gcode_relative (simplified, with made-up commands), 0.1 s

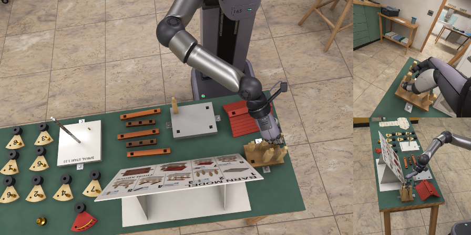R 629 15 113, 2 51 -86, 100 -5 0, 14, tips 13 20 104, 13 58 105, 5 37 63, -9 34 56. Base. Camera 930 -272 958, -44 -3 -90, 11 99 -9

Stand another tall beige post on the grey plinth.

G91 G1 X0.0 Y0.0 Z0.0 A0.0 B0.0 C0.0 S10.7
M100 (thumb) -0.1 5.2 0.0
M100 (index) 0.1 -4.3 0.0
